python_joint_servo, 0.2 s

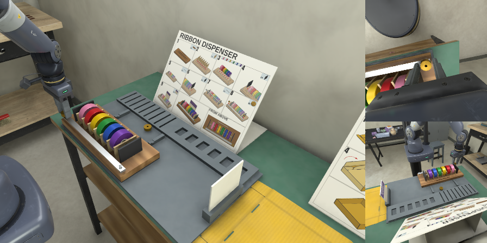R joints -43 43 96 0 42 -141, 373 291 67, 0 0 -100, -6 100 0, 35. Torso joints 539. Base. Camera 121 -549 637, 55 56 -61, 72 -70 1
arm.servo_j([-0.749, 0.746, 1.667, -0.003, 0.730, -2.454])
arm.gripper.move(0.035)
torso.move(0.539)
base.move(0.000, 0.000, 0.000)

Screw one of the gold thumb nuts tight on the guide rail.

arm.servo_j([-0.750, 0.742, 1.674, -0.008, 0.719, -2.442])
arm.gripper.move(0.013)
